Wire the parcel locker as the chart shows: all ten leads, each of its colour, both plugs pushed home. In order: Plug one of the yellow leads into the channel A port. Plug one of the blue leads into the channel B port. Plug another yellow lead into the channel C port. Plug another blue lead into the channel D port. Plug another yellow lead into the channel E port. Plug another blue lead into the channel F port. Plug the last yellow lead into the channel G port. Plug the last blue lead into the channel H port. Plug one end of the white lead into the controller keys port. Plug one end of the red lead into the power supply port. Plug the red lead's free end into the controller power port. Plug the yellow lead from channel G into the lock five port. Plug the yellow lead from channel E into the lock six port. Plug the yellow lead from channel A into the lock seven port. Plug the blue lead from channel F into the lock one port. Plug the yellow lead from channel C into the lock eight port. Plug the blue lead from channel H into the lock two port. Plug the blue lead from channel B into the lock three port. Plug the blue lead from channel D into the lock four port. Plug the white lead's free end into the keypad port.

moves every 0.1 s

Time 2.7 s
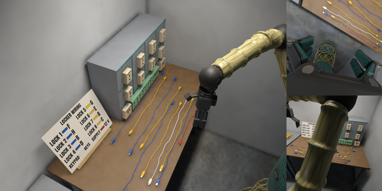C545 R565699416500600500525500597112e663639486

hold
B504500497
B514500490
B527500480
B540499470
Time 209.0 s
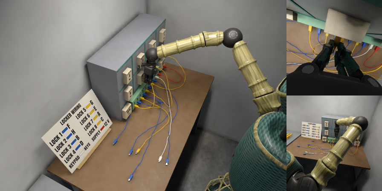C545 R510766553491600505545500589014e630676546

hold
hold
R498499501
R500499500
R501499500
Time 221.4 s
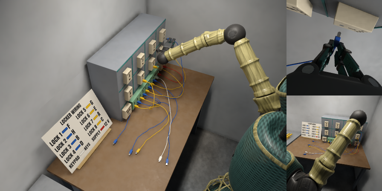C545 R554732627533499594500400499014e630666538

hold
hold
hold
hold
hold
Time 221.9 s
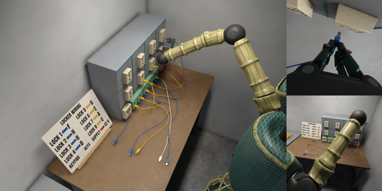C545 R554732627533499594500400499014e630666538

R499499499
hold
hold
hold
hold
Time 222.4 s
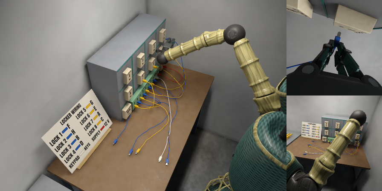C545 R554732627533499594500400499014e630666538

hold
hold
hold
R495499502
R490499504
R489500504
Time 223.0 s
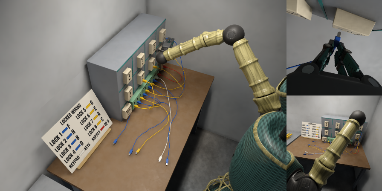C545 R552732628533499594500400500014e628667538

R492500503
R496499502500500500500
hold
hold
R499500500
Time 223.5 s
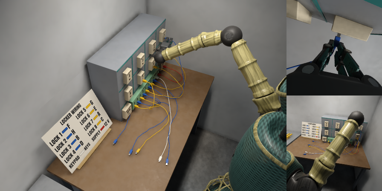C545 R550732629534500594500400500014e626668538

hold
hold
hold
R496499501
R493499503e498505502
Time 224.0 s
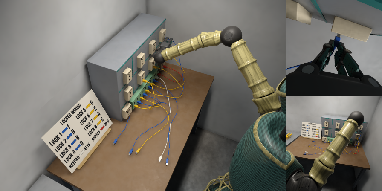C545 R549732630534500594500400500014e625668537

R491500504
R491500504
R492500504
hold
hold
R494500502
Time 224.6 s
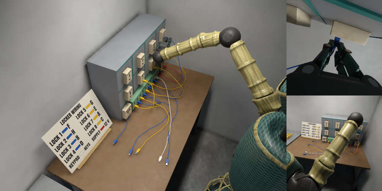C545 R548732630534500594500400500014e624670538

hold
hold
R496500501
R499500499
R500500499
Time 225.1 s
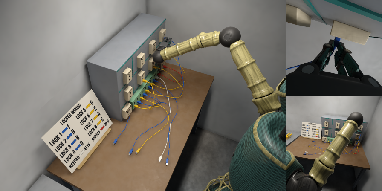C545 R548732630534499594500400499014e624670538

R500499499
hold
hold
R499500498500499500518
hold
hold
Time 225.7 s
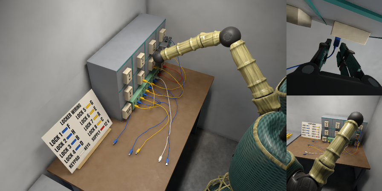C545 R548732630533500594500400500033e625670538

hold
hold
hold
hold
R498497489
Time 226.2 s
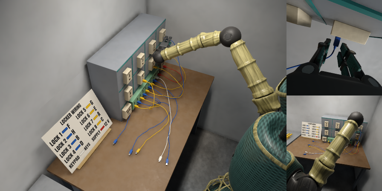C545 R548732630533500594500400500032e625669538

R497496477e501492494
R505494465499500501500e510485494
R517494460497499502500e522478494
R530494461493497502500e539473496
R535496463490496503500e550473500
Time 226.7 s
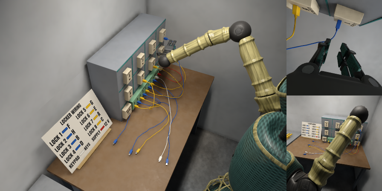C545 R556729611529507595502400507032e635660535

R525502459488494504500e544479500
R508509453487493503500e531487499
R493514450487493502500e518493500
R485515452486492502500e511497501
R482515455485491502500e507499502
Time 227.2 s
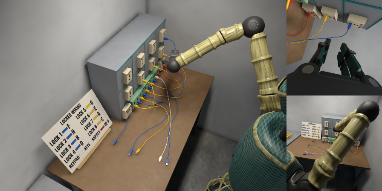C545 R556735585514531594504405531032e650652535

R480516457485490501500e505501503
R478516458484490500500e503503504
R478516459484490500500e502504505
R478516460484490500500e501505506
R478516460484489499500e499507507
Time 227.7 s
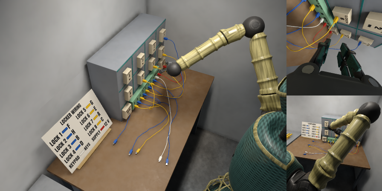C545 R545744563497557582496418557032e651654536

R477515460484489499500e498508507
R478515461484489499500e496509507
R478516461484489498500e495511508
R478516460484489498500e492512508
R479517460484490498500e491513508
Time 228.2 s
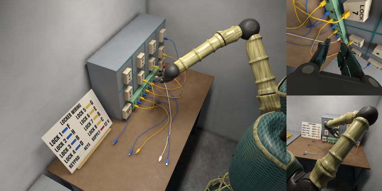C545 R533752541485578561480437575032e648658539

R480517459484490498500e489514509
R480517458484489498500e487515508
R480517458485489497500e485516508
R481518457485489497500e482517506
R481519455485489498500e481518506
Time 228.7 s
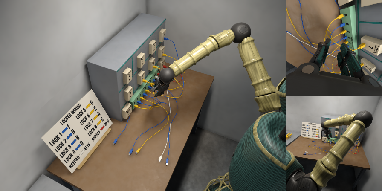C545 R523761517481592534461461583032e639666542

R482519454486489498500e479519505
R482520453487488497500e476519503
R482521452488488497500e474519500
R483521451489489498500e472520499
R483521451490489498500e470520497
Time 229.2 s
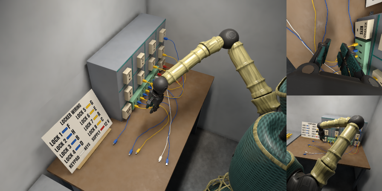C545 R514772491482598510442481579032e625675542

R483522452491489498500e468520494
R482523452493489498500e466521491
R482523452494489497500e465521488
R482523452494489497500e464521485
R481523453495489497500e463522483
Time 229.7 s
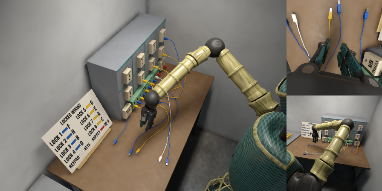C545 R504785465487599495426494567032e606686535

R482524458496490498500e465522482
R484524463497491498500e469522483
R488523471497493498500
R492522478498495499500
R495518485499497500500
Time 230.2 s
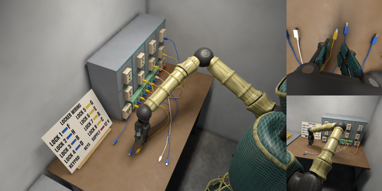C545 R498797449492599490418500557032e590696526

R498514490
R499507495
hold
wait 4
R500500500
R500500501
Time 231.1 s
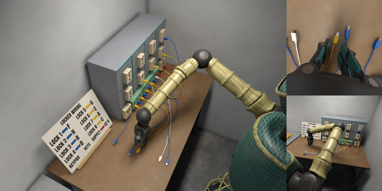C545 R497800447492599489417499556032e588698525

hold
hold
hold
R500510500500499499500e497508501
R500520500e495514502
R500522501
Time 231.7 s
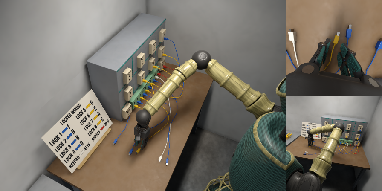C545 R497805447493599489417500555032e586701525

R500517501
R500512500
R500510499
R500507500
R500504500
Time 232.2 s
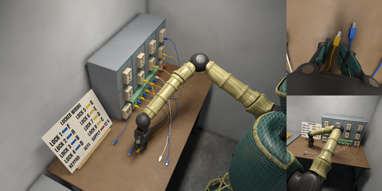C545 R497812447493599489417500555032e585704525

hold
hold
R500500500500500500468
hold
hold
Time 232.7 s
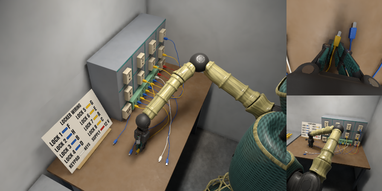C545 R497812447493599489417500555014e585705524

hold
hold
hold
R501485500501501501500e505491501
R503470501502503503500e510480501
R505464504505507506500e514467498
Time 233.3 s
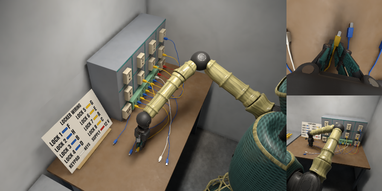C545 R498806448491599491418498557014e587700525

R507466507507510509500
R509472511508511511500
R511477514509511512500e519458491
R513480515509511512500e518461489
R514482515509510512500e517463486
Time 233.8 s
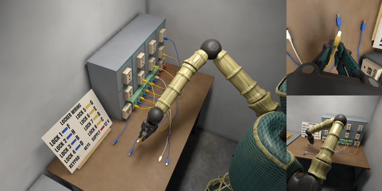C545 R503791454470595509434472570014e597677521

R514484514510510512500e515466483
R514485513510511512500e511469480
R513486513511511511500e508473479
R513486514511511510500e505477478
R512488515511512509500e501480476
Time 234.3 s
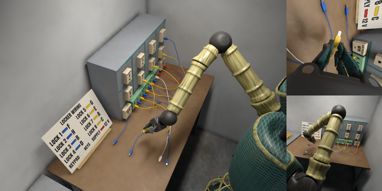C545 R510783462454582534458447573014e604661511

R511489515512513508500e497483473
R510490515512514506500e494486471
R509490515512515505500e492489471
R507490516512515504500
R506491517513515502500
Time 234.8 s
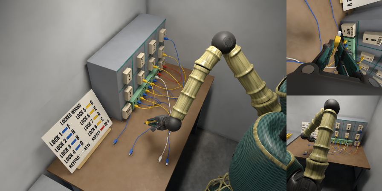C545 R516777471457566561484428567014e601654497

R504491518513515501500
R503492518513515500500e485501473
R502493518512515499500
R501494518512515498500
R499494518513515498500
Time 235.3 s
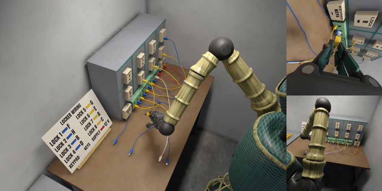C545 R517772481477549584501414551014e594654482

R497494518513515497500e479512478
R494495519512515496500
R491497519512515496500
R489498518512514496500
R486498516513513496500e475526483
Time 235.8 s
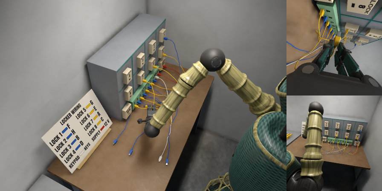C545 R513770492504529596507404528014e583662471

R483499517513513495500e473531485
R480500517512513495500e473534485
R479500516511512495500e475535487
R479500516511510495500e477535490
R478500516508507496500e482530493
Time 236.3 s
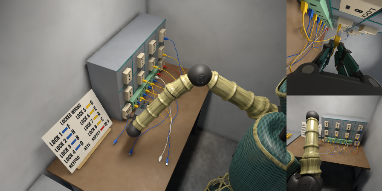C545 R503769501530506595502400505014e569680464

R478500514505504497500e486525496
R481500511503502499500e491519499
R486500507e494512499
R493500504e498504499
Re500500501
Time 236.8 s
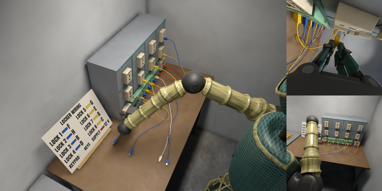C545 R494769507534500594500400500014e564689463

R500499500
hold
hold
hold
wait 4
R495500502
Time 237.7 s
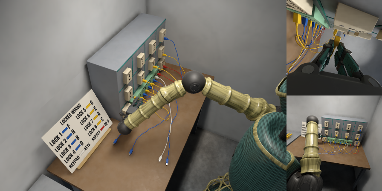C545 R494769507534500594500400500014e564689463

R491500505501500500500
R490500505
R492500504
R496500502
hold
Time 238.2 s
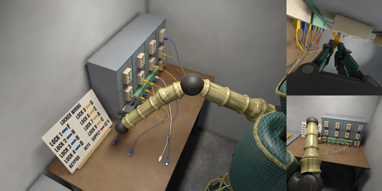C545 R490769509534499594500400499014e563693463

hold
R496500502
R493500503
R492500504
R491500505e498506504
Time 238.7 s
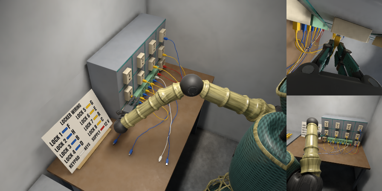C545 R488769509535499594500400499014e562694463

R492500505
hold
hold
R499500502
R501500501
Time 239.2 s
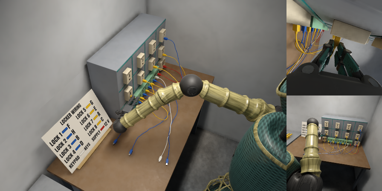C545 R488769510534499594500400500014e562695464

R502500500
hold
hold
R501500499500501500518
hold
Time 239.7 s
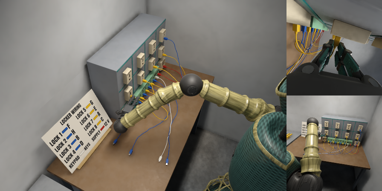C545 R488769509534499594500400499022e562694463

hold
hold
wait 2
R498499489
R497497478499499500500e499499492
R503495468498497501500e504490496
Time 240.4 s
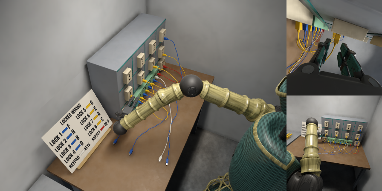C545 R487769505534500594500400500032e562694461

R512494465496495502500e509478497
R521495470493491503500e516465500
R525496476490488504500e523457506
R525497481489486504500e526457511
R524498484488486503500e527461515
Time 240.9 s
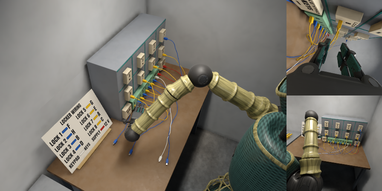C545 R498767490514515598504401514032e572675463

R522500484487487503500e527466518
R519501484487487502500e526470519
R517502484487486501500e524475521
R515504484487486501500e524478523
R514505484487486500500e523482524
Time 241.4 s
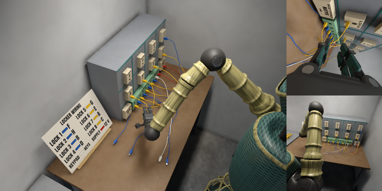C545 R508768481487537592500407538032e586659473

R514505484488486499500e522485526
R513505484488486499500
R512506484487486498500
R511506484487486497500
R511506485488486497500e520497532
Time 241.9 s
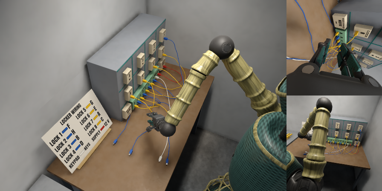C545 R515771471466558574485419556032e597653487

R510506484488486496500e519500534
R510507484488486495500e518502533
R509507484488486495500e517504532
R509508484489486494500e516506532
R509508483489485493500e514508531
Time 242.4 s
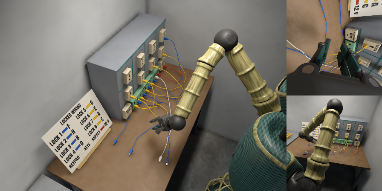C545 R520774462455574550462434565032e606654504

R509508483489485493500e513510530
R510508483490486492500e511512528
R510509483490486492500
R509509482490486491500
R509510483491485491500
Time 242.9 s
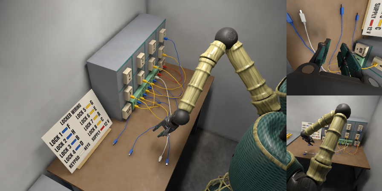C545 R526778452458588522436453561032e612660518

R510510482492485490500
R510510482492486490500e498520519
R510512481493486490500e494523518
R511513480493485489500e492524515
R512514480494485488500e489524512
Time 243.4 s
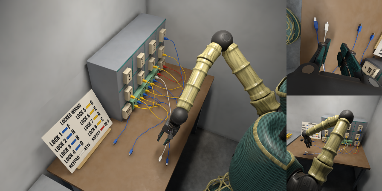C545 R532784442472596500414475545032e610670527

R512515479495486489500e485526509
R511518481495487489500
R510520483496488490500
R508521487497490492500
R506521490498492493500
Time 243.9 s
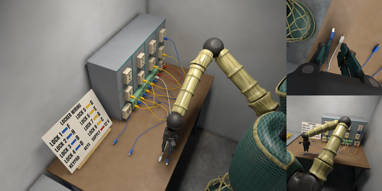C545 R538794432492599489403495524032e601683529

R505518493499495495500
R503514496e492512500
R501508498e496508501
Re499502500
hold
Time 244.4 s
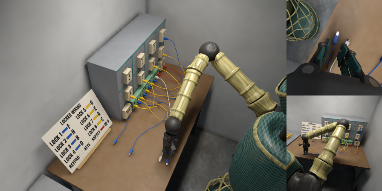C545 R539801431497599487402499520032e597688529

R501499499500499500500
hold
R500500500
hold
hold
R500510500
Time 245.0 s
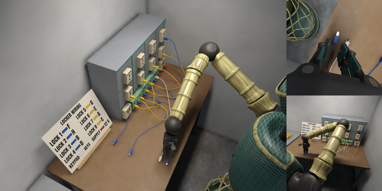C545 R539801430497599487402499519032e597688529

R499519500
R499520500
R499516500
R500512500e495509501
R500510500
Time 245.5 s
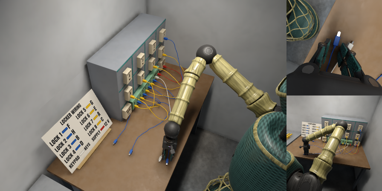C545 R539810430497599487402500519032e593693528

R500507500
R500503500
hold
R500500500500500500468
hold
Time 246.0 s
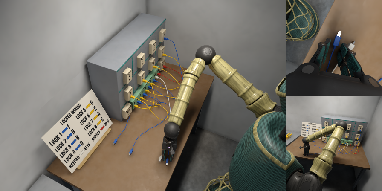C545 R539812431497599487402500519027e593694528

hold
hold
hold
hold
R500484501500501500500
R501469504500503501500
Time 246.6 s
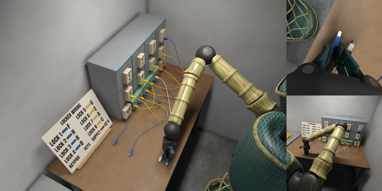C545 R539809431497599487402500520014e594692528

R503461515501508502500e526476511
R504461527501512503500e536476517
R505465535501514504500e541475519
R505470539502515505500e542476517
R505474539504516506500e540477514
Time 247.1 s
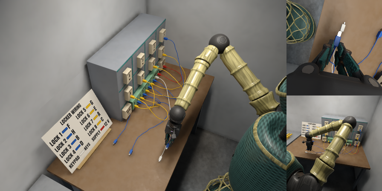C545 R541789446487599491409492541014e613679537

R505477539504517506500e538479510
R505478538505517506500e536478507
R505480537505517506500e533480503
R505481536506517506500e530480500
R505481536507517505500e527481499
